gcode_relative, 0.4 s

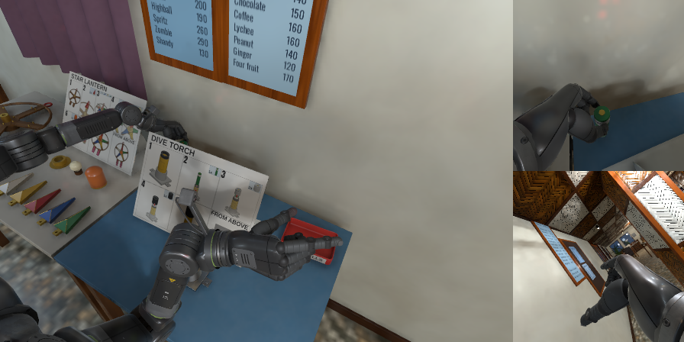R 411 -443 435, 85 -53 3, -50 -76 41, 72, tips 15 -12 123, 15 106 124, 6 44 74, -10 40 67, -21 39 60. L 745 142 135, 3 -55 -83, -100 -6 0, 16, tips 15 -24 124, 16 -67 125, 6 -44 64, -10 -41 57, -21 -40 52. Base. Camera 97 -482 819, 67 32 -67, 48 -87 7

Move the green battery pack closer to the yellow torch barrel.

T1 G91 G1 X-0.2 Y0.5 Z0.2 A0.0 B0.0 C0.0 S71.7
T2 G91 G1 X-66.7 Y37.0 Z45.9 A0.0 B-0.4 C-13.6 S1.6
T2 M100 (middle) 0.0 -1.0 -0.8
T2 M100 (ring) -0.9 -0.8 -0.7
T2 M100 (little) -0.5 -1.0 -0.6
